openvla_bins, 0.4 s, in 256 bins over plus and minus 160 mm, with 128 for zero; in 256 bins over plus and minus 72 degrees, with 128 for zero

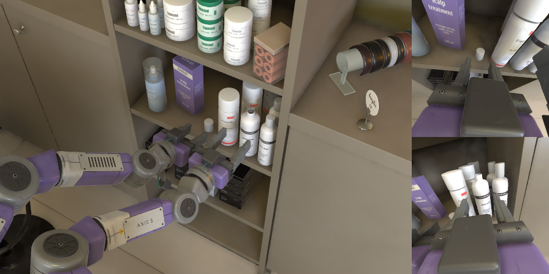R 68 9 1205, 58 -63 51, 82 44 -38, 58. L -28 -8 1302, 54 -36 76, 82 43 -38, 42. Camera 1039, -2 -64 -77

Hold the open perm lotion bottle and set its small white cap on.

129 128 128 128 128 128 157 128 128 128 128 128 128 113
